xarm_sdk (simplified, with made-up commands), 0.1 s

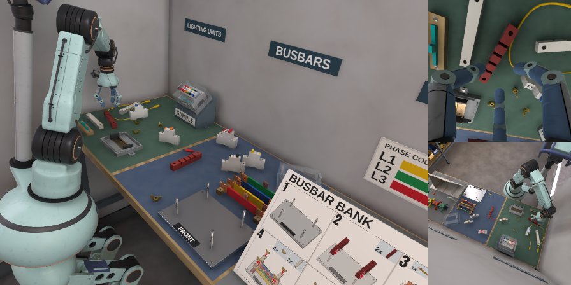R 287 347 98, 1 1 -100, 99 -16 1, 49, tips 0 -33 147, 28 16 147, -28 16 147. Base. Camera -229 -891 654, 61 62 -50, 74 -66 9
arm.set_servo_cartesian([287.1, 347.1, 98.1, 179.3, -0.7, 80.5])
arm.set_gripper_position(295)
arm.move_thumb(0.0, -32.7, 146.6)
arm.move_index(28.4, 16.3, 146.8)
arm.move_middle(-28.4, 16.2, 146.7)
base.move(0.0, 0.0, 0.0)

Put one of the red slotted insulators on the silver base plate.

arm.set_servo_cartesian([287.0, 347.0, 97.1, 179.6, 0.0, 80.5])
arm.set_gripper_position(299)
arm.move_thumb(0.0, -32.9, 146.7)
arm.move_index(28.1, 17.0, 146.5)
arm.move_middle(-29.0, 16.9, 146.5)
